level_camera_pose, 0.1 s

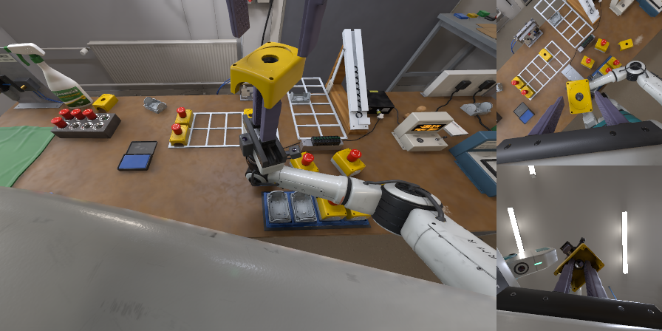R 28 118 227, 0 -100 1, -29 1 96, 25. L 26 72 223, 12 98 15, 81 -1 -59, 76. Base. Head 13 57. Camera 545, 0 84 54, 100 0 0
R507529307500400501471501596025 L506518306512598515581499441076 B500500500 E500500

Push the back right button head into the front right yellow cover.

R507529307500400501471501596015 L506512307512598515581500442076
